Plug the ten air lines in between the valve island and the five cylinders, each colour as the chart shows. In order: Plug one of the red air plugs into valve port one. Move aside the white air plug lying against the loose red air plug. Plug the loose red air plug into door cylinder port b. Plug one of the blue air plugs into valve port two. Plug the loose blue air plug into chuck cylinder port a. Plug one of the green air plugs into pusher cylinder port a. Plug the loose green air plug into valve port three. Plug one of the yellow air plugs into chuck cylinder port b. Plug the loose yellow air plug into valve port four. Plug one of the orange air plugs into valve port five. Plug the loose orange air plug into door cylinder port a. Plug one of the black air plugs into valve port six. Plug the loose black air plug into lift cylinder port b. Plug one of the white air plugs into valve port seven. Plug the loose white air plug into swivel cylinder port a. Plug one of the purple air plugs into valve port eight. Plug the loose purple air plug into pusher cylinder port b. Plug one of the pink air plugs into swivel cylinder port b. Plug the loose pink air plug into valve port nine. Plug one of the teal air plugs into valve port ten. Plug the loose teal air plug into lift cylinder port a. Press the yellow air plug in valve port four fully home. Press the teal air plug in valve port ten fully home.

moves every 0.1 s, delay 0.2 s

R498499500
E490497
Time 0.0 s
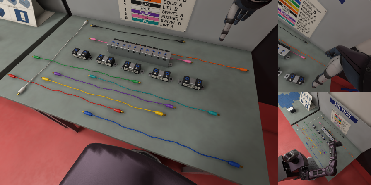C559 R566563342500600500549501587081t513490603i518589604m503590605r489590602l476588586e587515261 E529559

E465489
E433479
R499500499 E409471
E403470
E419475
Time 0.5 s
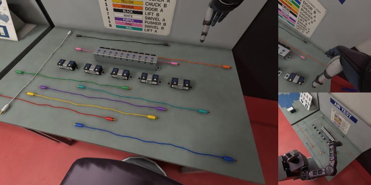C555 R540565353500600500529501596081t513490603i518589604m503590605r489590602l476588586e579516279 E516555

E449484
hold
hold
hold
hold
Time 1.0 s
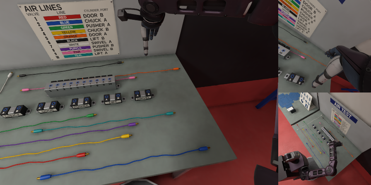C550 R504566358500600499501501600081t513490603i518589604m503590605r489590602l476588586e562518298 E500550

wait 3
Ri499500500m500492500r500497501
Ri497500500m500471494r500480499l501490505
Ri496500500m501454476r501451484l504464503
Ri496500500m502459464r502450462l506447484
Rm502478468r502469458l505459461
Rr501491473l502483463
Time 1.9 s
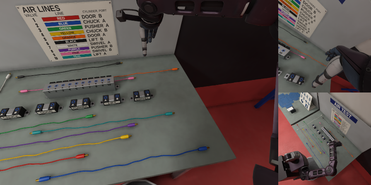C550 R504566358500600499501501600067t513490603i514589604m503549590r490552595l479562592e562518298 E500550

Rm500497493l501498482
Rm500500496l500501494
Rm500500497r500500498
R503499501
R513499506501499500500r500500498
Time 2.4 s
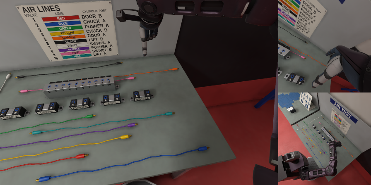C550 R504566358500600499501501600061t513489603i513589604m505536564r491533559l482532551e562518298 E500550

R528500511501497500500
R544501516502496500500
R560503519503496499500r500501499
R575505520505496498500
R589509517506496497500
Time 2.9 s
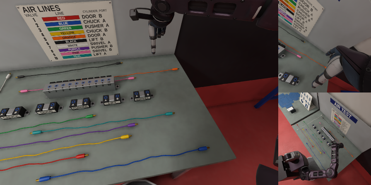C550 R517567363500600501497499600061t513489603i513589604m505536563r491533557l482533550e574523296 E500550

R601514512506496495500
R611520504506497492500
R616524493506498489500
R620527482506499486500
R617528470504500485500
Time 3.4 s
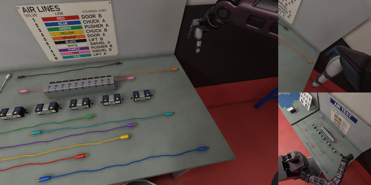C550 R565574370507599511490490599061t513489603i513589604m505536563r491534556l482533550e599537280 E500550

R609528462503501484500
R597526456501502484500
R584523455500502484500
R567518458499502487500
R549514465498502490500
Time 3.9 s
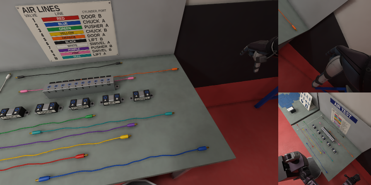C550 R620587354532593516488488598061t513489603i513589604m505536563r491534556l482533550e613550255 E500550

R532508476498501493500
R514504488499500496500
R503501497
hold
hold
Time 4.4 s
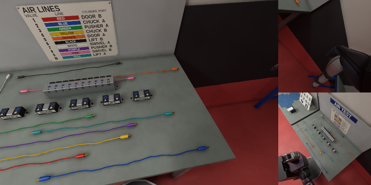C550 R640592341544589514487491599061t513489603i513589604m505536563r491534556l482533550e615553247 E500550

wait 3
R498499499
R497498499
hold
R498499500
hold
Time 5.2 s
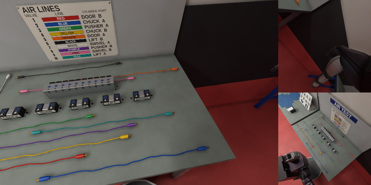C550 R639592341544589514487491599061t513489603i513589604m505536563r491534556l482533550e615553246 E500550

hold
hold
B499504501
B497510501
B495516502
B493523503
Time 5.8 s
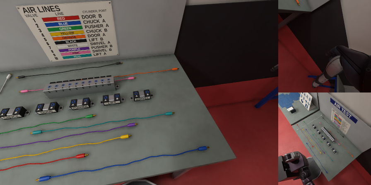C550 R639593341544589513488491599061t513489603i513589604m505536563r491534556l482533550e614553246 E500550

B491529505
B489535505
B487541506
B486547507
B484551508
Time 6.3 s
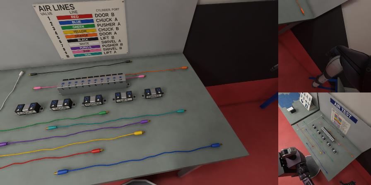C550 R639593341544589514487491599061t513489603i513589604m505536563r491534556l482533550e614553246 E500550

B483556508
B482560508
B480563509
B479565510
B479569511
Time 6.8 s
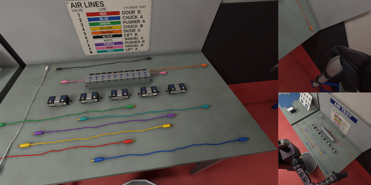C550 R639592341544589514487491599061t513489603i513589604m505536563r491534556l482533550e615553246 E500550

B479570510
B478570510
B477571510
B477571511
B478572511
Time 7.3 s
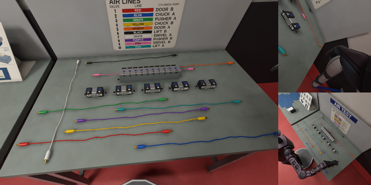C550 R639592341544589514488491599061t513489603i513589604m505536563r491534556l482533550e615553246 E500550

B479570510
B479567510
B479565510
B481562509
B482558508
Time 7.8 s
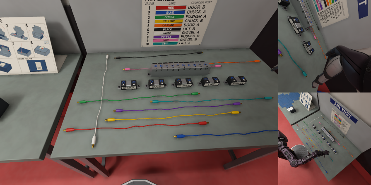C550 R640592341544589514488491599061t513489603i513589604m505536563r491534556l482533550e616553246 E500550

B483553508
B485550507
B487545507
B488540506
B489533505
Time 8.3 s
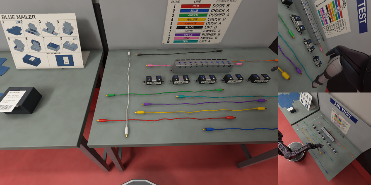C550 R640592341544589514488491599061t513489603i513589604m505536563r491534556l482533550e616553247 E500550

B492527504
B494520503
B496514502
B497508501
hold
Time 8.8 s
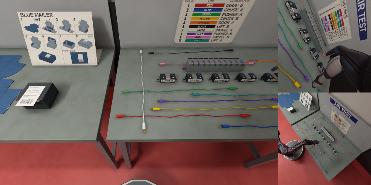C550 R640592341544589514488491599061t513489603i513589604m505536563r491534556l482533550e616553247 E500550

hold
hold
hold
hold
hold
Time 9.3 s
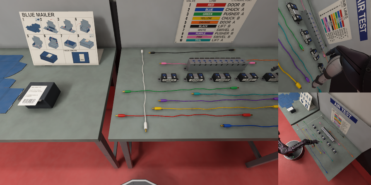C550 R639592341544589514488491599061t513489603i513589604m505536563r491534556l482533550e615553246 E500550

hold
hold
R489505494499502497500t500508501i500490499
R477511487498504494500t500512497i500484491
R466518480497506490500t500512494i500485488
R461523477497507489500t500512488i500490489
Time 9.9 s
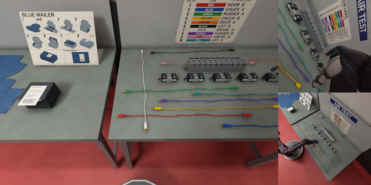C550 R637594340546588512489492599052t513494604i513581604m505536563r491534556l482533550e615554244 E500550

R463529479497507489500t500511489i501490495
R470535483498506490500t500511493i501490499
R476540487498505492500t501510497i501495500
R481542489498504493500t501506499i501496500
R484542491498504494500
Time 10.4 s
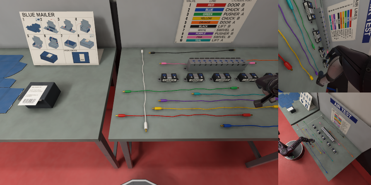C550 R622607330562578503499497600023t513513591i514562592m505536563r491534556l482533550e616556244 E500550

R486542493498503495500
R489533495498502496500t500501500
R493523496499502497500t500499500i500499500
R496511498t500502499i500495498m500500499r500500499l500500499
Rt500502500i499500500
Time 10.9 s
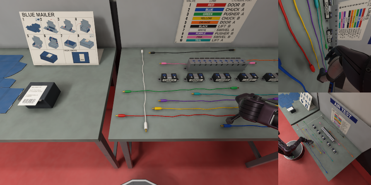C550 R616625326568573498504500600017t514518591i514559592m505536563r491534556l482533550e614559252 E500550

R499500499i500501500
hold
Rm500500501l500500501
R499499500
hold
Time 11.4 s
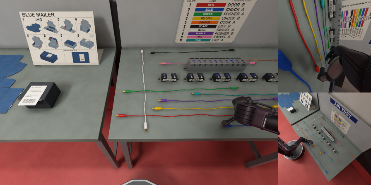C550 R615628326569572497505500600015t514520591i514559591m505536563r491534555l482533550e614560254 E500550

hold
R504504500
R509508500e500498502
R514513500
R515514500
R512514499
R508512499
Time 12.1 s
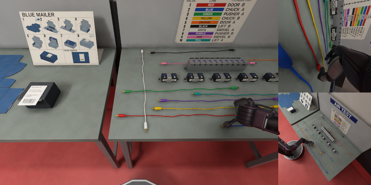C550 R620632326569572497505500600015t514520591i514559591m505536563r491534555l482533550e613560255 E500550

R504508499
R502505499
hold
R500501500
Rt501499500
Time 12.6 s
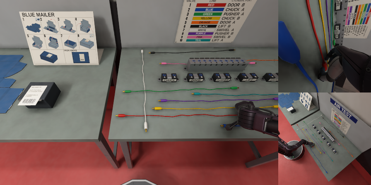C550 R623636326569572497505500600015t514521590i514559591m505536563r491534555l482533550e613561256 E500550

Rt501505500i500496500
hold
Rt501504500i500496500
Rt501502500i501496500
Ri501496500
Rt500497501i500496501
Rt500496500i500496500
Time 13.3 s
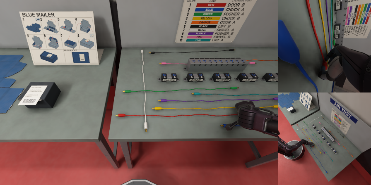C550 R623636326569572497505500600008t514525590i515555591m505536563r491534555l482533550e613561256 E500550

Ri500496500
Ri501495500
hold
Ri500495500
Ri500495500
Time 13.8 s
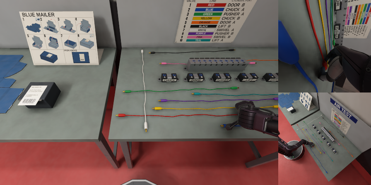C550 R623636326569572497505499600010t514521590i515550591m505536563r491534555l482533550e613561256 E500550

hold
Ri500495500
hold
Ri500499500
Rt501508498i501495497m500500498r500500499l501500499
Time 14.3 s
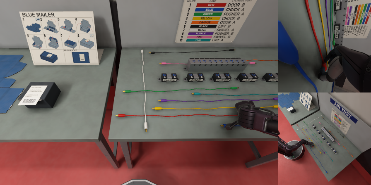C550 R623636326569572497505499600008t514521590i516546592m505536563r491534555l482533550e613561256 E500550

Rt502514495i503489492m500500497r500500498l501500498
Rt502517493i503485490r500500497
Rm500500497l501500498
Rt502516492i504483488r500500498l501500498
Rm500500497r500500498
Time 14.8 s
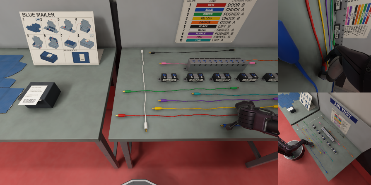C550 R623636326569572497505500600005t514524591i516546592m505536560r492534553l482533548e613561256 E500550

Rt502516491r500500498l500500498
hold
Rm500500497r500500498l500500498
hold
R500498500
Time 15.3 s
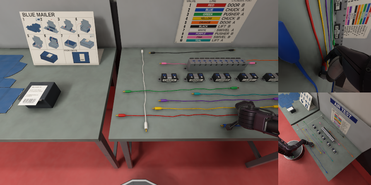C550 R623636326569572497505500600004t514525591i516547592m505536556r492533550l482533545e613561256 E500550

R502491500m500501499r500501499l500501499
R509475500
R517461499t500511493i503485490m500501499r500501499l500501499
R524452499t500506496i502490494m500501499r500501499l500501499
R530452499i502489493
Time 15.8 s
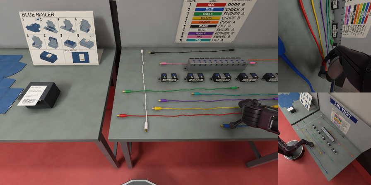C550 R626627326569572497505500600005t515525591i516547592m505537553r492534548l482534544e615559250 E500550

R537455501500502500500t500508495i502487492l500501499
R543462501500504499500t500510494i502486490r499501499
R548471501500506499500t501512493i503484489
R553478501500508499500t501513493i503483488
R555483501500508500500t502515491i504481486r500501500
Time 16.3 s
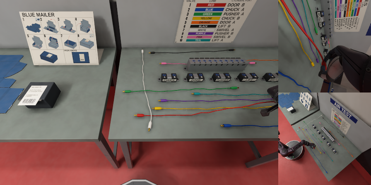C550 R643609326569572494508500600005t514525591i516547592m505538553r491535547l482535543e616557241 E500550

R552486501500508499500
R542488500500507499500t501515491
R529492500501505499500i504482486
R514495500
R504498500
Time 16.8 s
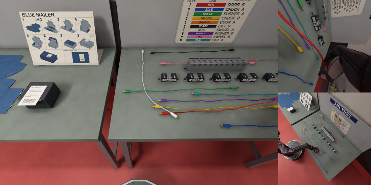C550 R668601325567572485522500598005t515525591i516547593m505538553r491536547l481535543e615555246 E500550

Rt500511494i503485490
Rt500505496i502489493r500500499
hold
R492499501499499502500
R480499502498498505500
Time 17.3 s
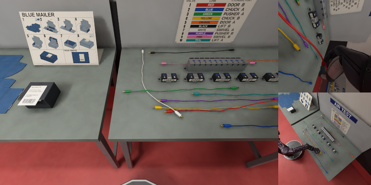C550 R670601326568572485522500598005t515525591i516547593m505538553r491536547l481535543e615555247 E500550

R465498504498496509500
R453497506497495512500
R446497508497494514500t500507496i502488492
R443497509496493515500t500509495i502486491
R443497509496493515500t500511494i503485489
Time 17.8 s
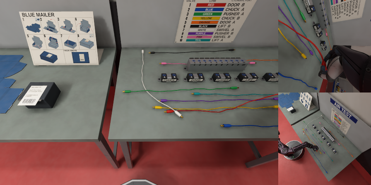C550 R652601328557581486515506599005t515525591i516547593m505538553r491536546l481535542e615555245 E500550

R442497509496493515500t500513493i503483488
R442498508496493516500t501514492i504482486
R442498508496493516500t501515491
R443498508496493516500i504481485
R443498509496493515500i504482486
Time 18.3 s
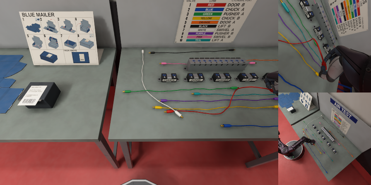C550 R624600332537592486501515599005t514525591i515547593m505538553r491536546l481535542e615554249 E500550

R443498509496494515500
R443498509496494515500
R444498508496493516500
R444498508497493516500
R445498508497493515500
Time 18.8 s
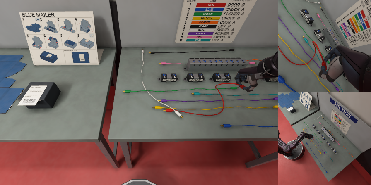C550 R596600336514598483485519597005t514525591i516547593m505538553r491536546l481535542e613553257 E500550

R444498508497494515500t502513493i504483487
R443499508496493515500t502514492i504482486
R443499508496493515500t502513493i504483487
R444499508497493515500t501514492i504482486
R445499508497494515500t502515491i505481485
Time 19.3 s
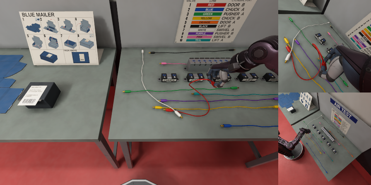C550 R568599340492597477469519593005t514525591i515547593m505538553r491536546l481535542e608554269 E500550

R445499509497494515500
R444499509496494515500
R444499508496493515500t501513492i504483487
R444499508497493515500t501512493i504484488
R443499508497493516500t500510495i503485490
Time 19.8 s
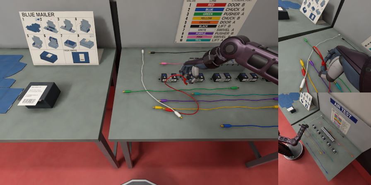C550 R540599345471590469454515588005t514525591i515547593m505538553r491536546l481535542e600558282 E500550

R444499508497494515500t500508496i503487491e475488527
R448500507497494514500t500510494i503485489e474485526
R458499507498496511500t501512493i504484488
R470500503498497508500t501513493i504483487
Rt501512493
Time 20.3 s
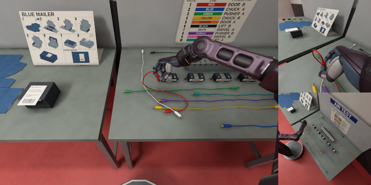C550 R514598348454579460442508581005t514525591i516547593m505538553r491536546l481535542e588557294 E500550

R496499500t500507496i503488491
Rt500505497i503489493
hold
hold
hold
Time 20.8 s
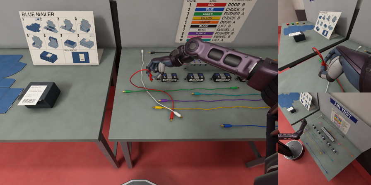C550 R510598349452577459441506580005t514525591i515547593m505538553r491536546l481535542e586558296 E500550

hold
R500500498
hold
hold
R499499499
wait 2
B503496500
